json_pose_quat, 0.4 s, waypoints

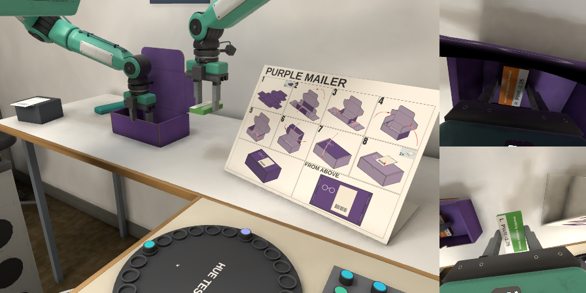R 402 -254 151, 0 0 -100, -9 -100 0, 49. L 438 37 20, 0 1 -100, -8 -100 -1, 64. Base. Camera -361 -737 398, 80 46 -38, 50 -86 1
{"right": {"position": [0.402, -0.254, 0.151], "rotation": [0.000, -0.999, 0.046, -0.002], "gripper": 0.049}, "left": {"position": [0.438, 0.037, 0.020], "rotation": [0.004, -0.999, 0.041, 0.001], "gripper": 0.064}, "base": [0.000, 0.000, 0.000]}

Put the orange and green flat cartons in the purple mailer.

{"right": {"position": [0.405, -0.222, 0.151], "gripper": 0.047}, "left": {"position": [0.433, 0.045, 0.106], "gripper": 0.067}}
